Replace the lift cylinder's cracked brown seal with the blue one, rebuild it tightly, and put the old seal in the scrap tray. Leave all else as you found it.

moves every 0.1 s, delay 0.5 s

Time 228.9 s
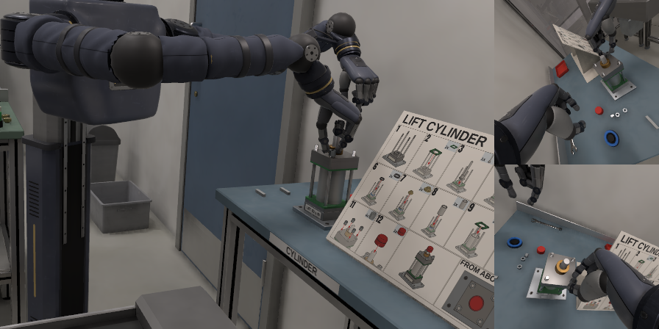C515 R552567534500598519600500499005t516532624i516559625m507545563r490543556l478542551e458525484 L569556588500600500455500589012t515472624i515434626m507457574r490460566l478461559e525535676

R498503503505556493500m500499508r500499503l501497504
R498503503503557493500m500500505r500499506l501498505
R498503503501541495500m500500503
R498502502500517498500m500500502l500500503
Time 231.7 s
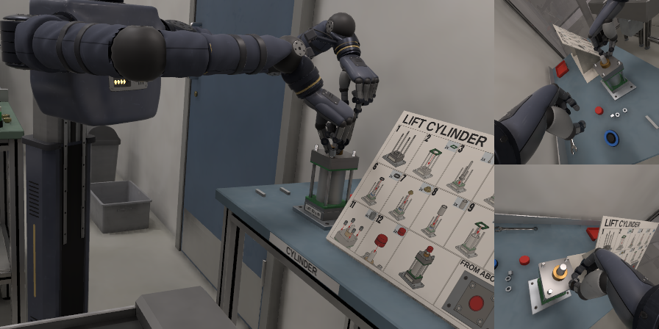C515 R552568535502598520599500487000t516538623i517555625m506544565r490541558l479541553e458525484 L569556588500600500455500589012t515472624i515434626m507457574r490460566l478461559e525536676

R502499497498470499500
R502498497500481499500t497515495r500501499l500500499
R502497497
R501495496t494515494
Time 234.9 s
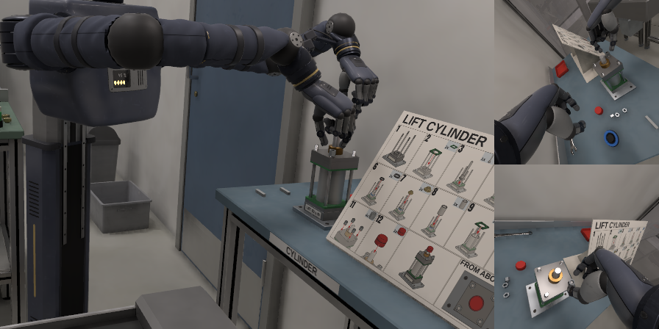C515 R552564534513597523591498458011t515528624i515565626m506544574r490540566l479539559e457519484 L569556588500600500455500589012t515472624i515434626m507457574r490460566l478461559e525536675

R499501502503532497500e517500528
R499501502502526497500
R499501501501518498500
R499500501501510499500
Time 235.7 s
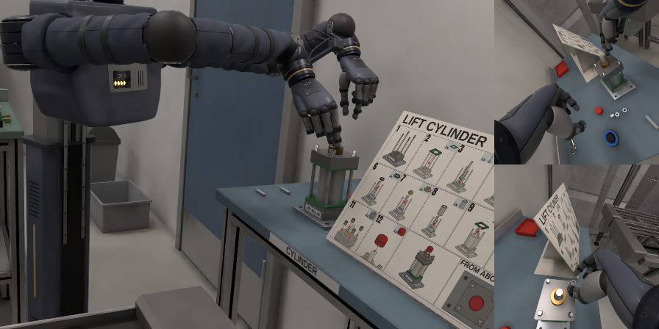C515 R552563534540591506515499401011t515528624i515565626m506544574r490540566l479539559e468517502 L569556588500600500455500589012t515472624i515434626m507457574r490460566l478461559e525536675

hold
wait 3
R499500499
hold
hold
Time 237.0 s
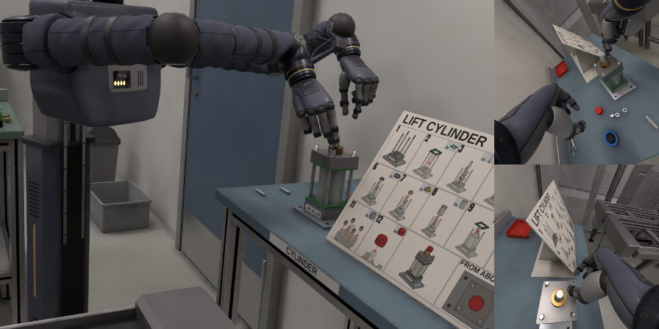C515 R551564534541591504509500400011t515528624i515565626m506544574r490540566l479539559e470518504 L569556588500600500455500589012t515472624i515434626m507457574r490460566l478461559e525536675

hold
R500500500
hold
hold
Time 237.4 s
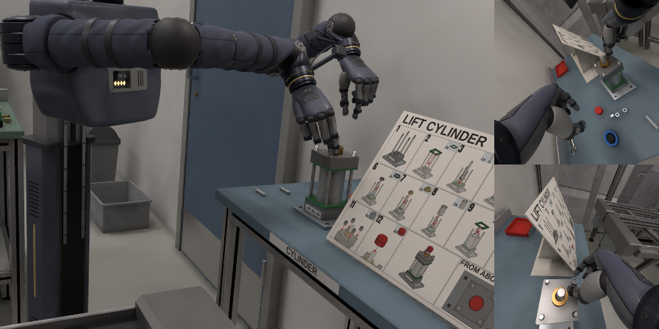C515 R552567534540591504509500400011t515528624i515565626m506544574r490540566l479539559e470520504 L569556588500600500455500589012t515472624i515434626m507457574r490460566l478461559e525536675

hold
Rt500506500i500495500
hold
Ri500494500
Rt500505500i501494500
Rt500504500i501494500
Rt501502499i501496499
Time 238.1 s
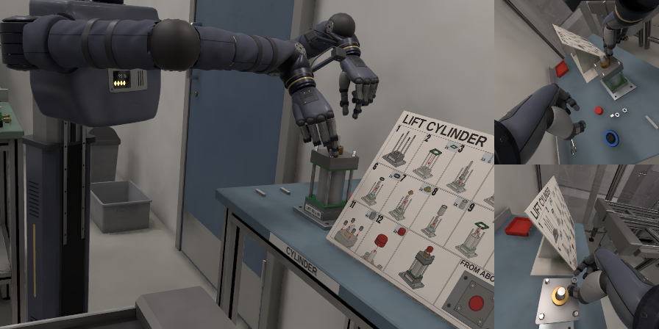C515 R552568534540591504509500400011t515528624i515565626m506544574r490540566l479539559e470521504 L569556588500600500455500589012t515472624i515434626m507457574r490460566l478461559e525536675

Rt501509497i501490496m500500498r500501498l500500499
Rt502515494i503484493m500500497r500500497l500500497
Rt502517494i503483493m500500497l501500497
R499498500t502517494m500500497r500500497
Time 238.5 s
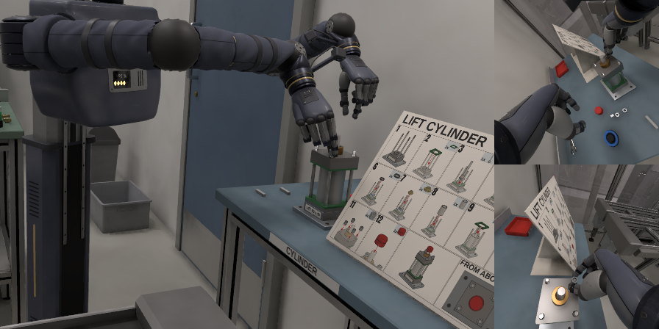C515 R552568534541591504509500400002t515534625i516559626m506544574r490540566l479539559e470520504 L569556588500600500455500589012t515472624i515434626m507457574r490460566l478461559e525536675

R499497500m500500497r500500497l501501497
R499497500m500500497
R499497500499489501500i503483494m500500497r500500497
R500497499499471504500m500500497r500501497l500500498e486502473
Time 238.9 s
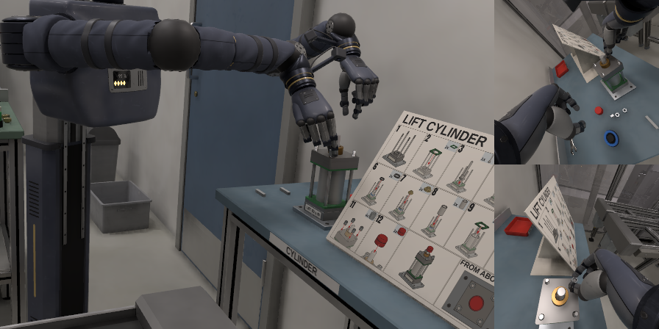C515 R552568534540591504509500400001t515535624i516558625m506544572r490540564l479539557e470521504 L569556588500600500455500589012t515472624i515434626m507457574r490460566l478461559e525536675

R501497497498457506500
R501498497497450506500i502482493m500500497r500501498l500501498
R501498498496449506500
R502500499495450505500m500500497r500501498l500501499
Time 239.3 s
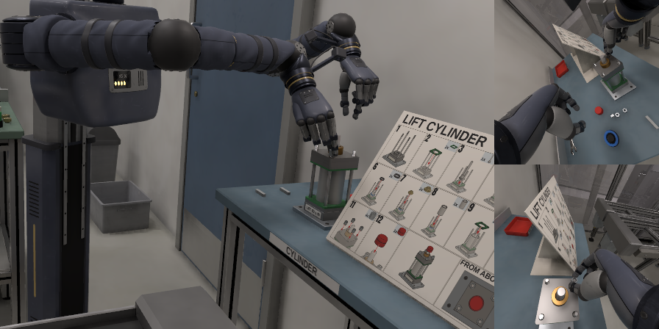C515 R552568534539592506515500401001t515535624i516558626m506544568r490540560l479540554e469520503 L570556588500600500455500589012t515472624i515434626m507457574r490460566l478461559e525536675

R502500500495459503500e487503485
R500500500498478501500
Rt503516494m500501499r499501499l500501499
R499499500
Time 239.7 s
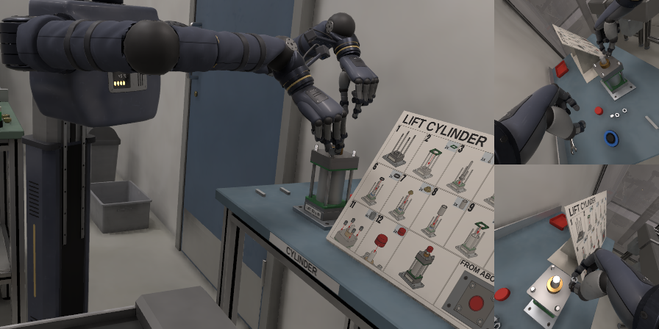C515 R552567534520596522575500434000t515536624i516558626m507544565r490541558l479541552e461522488 L569556588500600500455500589012t515472624i515434626m507457574r490460566l478461559e525536675

R499497500
R499495499
R499494500
R499493500
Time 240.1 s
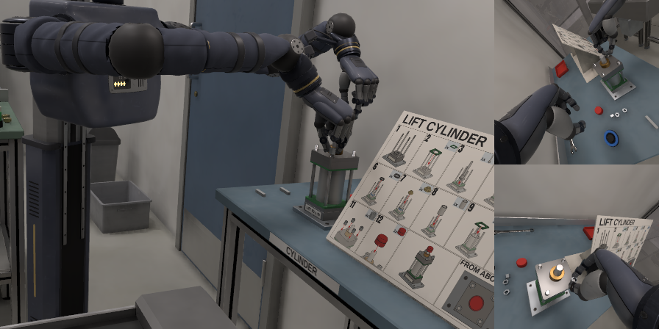C515 R552567534508597523594500467000t515535624i516558626m507544563r490542556l479541551e458523484 L569556588500600500455500589012t515472624i515434626m507457574r490460566l478461559e525537675

R499492500
R500492500
R500493500
R500496500
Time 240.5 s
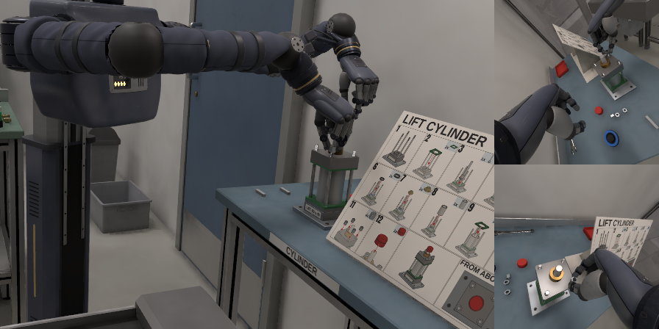C515 R552566534508597524594500467001t516535624i516558626m507545562r490542556l478542551e458522484 L569556588500600500455500589012t515472624i515434626m507457574r490460566l478461559e525537675

hold
hold
R500500500
hold
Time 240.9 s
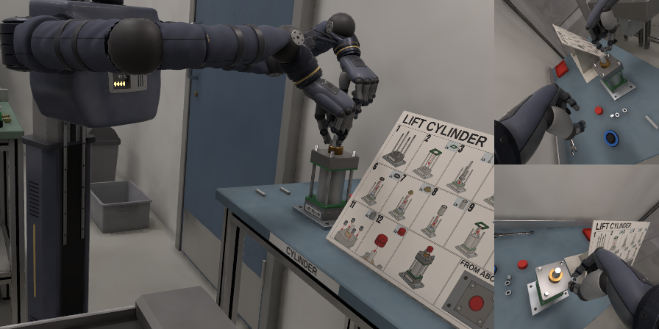C515 R552562534508597523594500467001t516535624i516558626m507545562r490542556l478542551e457521484 L569556588500600500455500589012t515472624i515434626m507457574r490460566l478461559e525537675

hold
R490500496497499501500
R479503491494499502500
R469511486492499503500
R466521484491498504500t501516495r500501500e481498482
R476535488494499503500
R489546495497499501500
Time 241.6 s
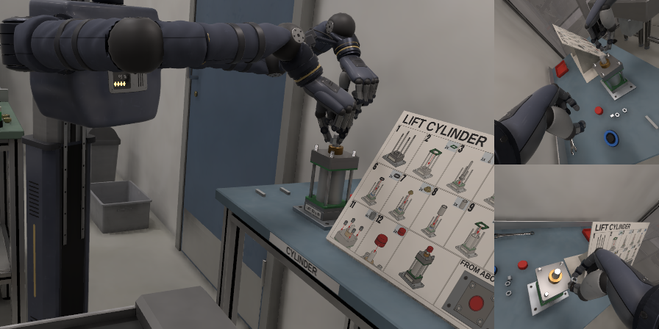C515 R552562534508597524594500467001t516535624i516558626m507545562r490542556l478542551e458520484 L569556588500600500455500589012t515472624i515434626m507457574r490460566l478461559e525537675

R497553499499499501500
R500553500e502526501 Le500499500
R500552500e502526503
R499548500e502527504
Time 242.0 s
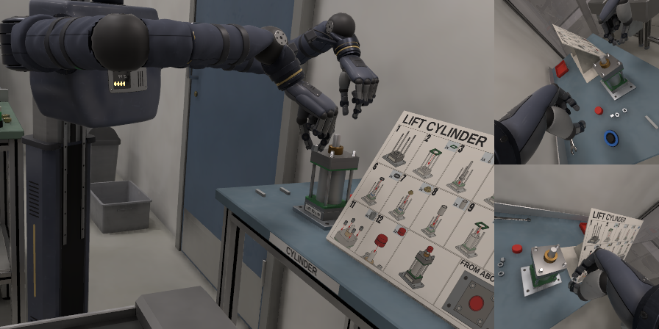C515 R540567528504599513595500469001t516535624i516558626m507545562r490543556l478542551e451519477 L569556588500600500455500589012t515472624i515434626m507457574r490460566l478461559e525536675

R499536500e501520503
R500522500
R500511500
R499506500
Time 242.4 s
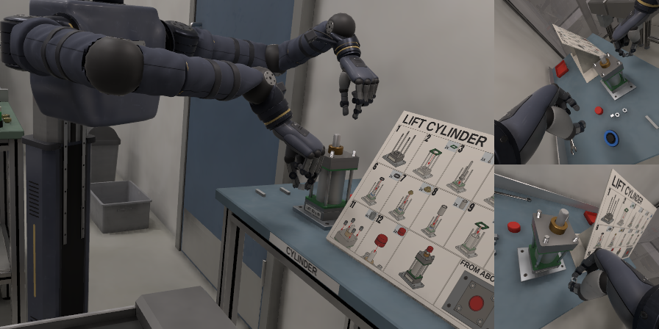C515 R537588526503599510595500470001t516535624i516557626m507545562r490543556l478542551e451530476 L569556588500600500455500589012t515472624i515434626m507457574r490460566l478461559e525536675

R500502500
hold
hold
hold
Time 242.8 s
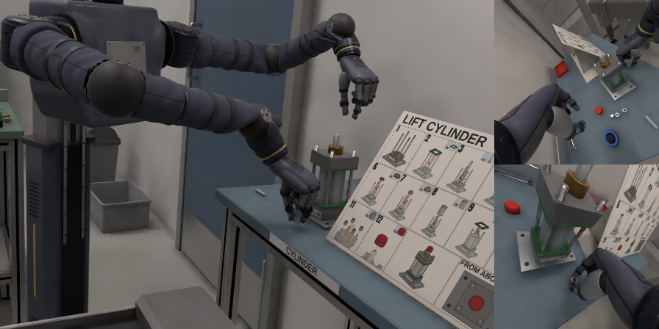C515 R537605526503599510595500470001t516535624i516557626m507545562r490543556l478542551e451539478 L569556588500600500455500589012t515472624i515434626m507457574r490460566l478461559e525536675

Lt501501500i500498500
Lt500509502i499489502
Lt500522502i499476501
Lt500533500i499467499
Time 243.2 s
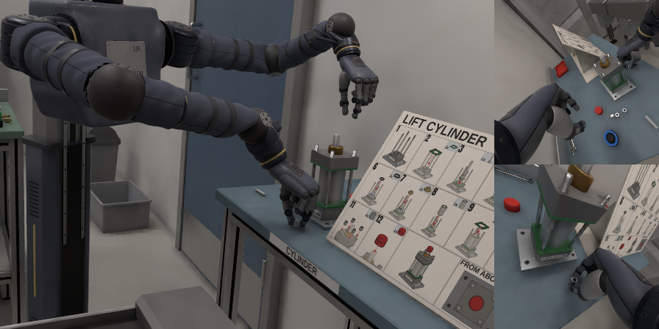C515 R537606526503599510595500470001t516535624i516557626m507545562r490543556l478542551e451540478 L569556588500600500455500589012t515472624i515434626m507457574r490460566l478461559e525536675

Lt501528498i501475497
Lt501519497i502484497
Li501494498
hold
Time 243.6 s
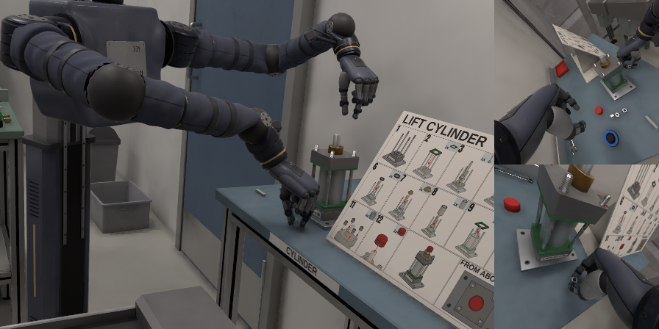C515 R537606526503599510595500470001t516535624i516557626m507545562r490543556l478542551e451540478 L569556588500600500455500589016t515474625i515431626m507457574r490460566l478461559e525536675

hold
Lt499501500
hold
hold
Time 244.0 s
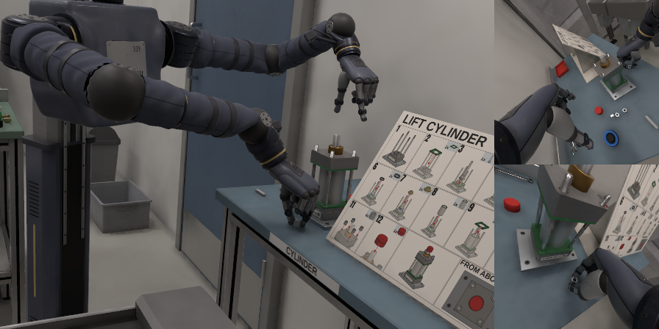C515 R537606526503599510595500470001t516535624i516557626m507545562r490543556l478542551e451540478 L569556588500600500455500589065t515508624i515400625m507457574r490460566l478461559e525536675

Rt501513496i502487495 Lt500495501i500504500
Rt500504499i501495499 Lt500487502i500512501
Rt500499500i500501500 Lt500486501
Rt500498500i500502500 Li500506499
Rt500497500i499503500 Lt500495499i500507490
Rt500496500i499504500 Lt500498497i500509485
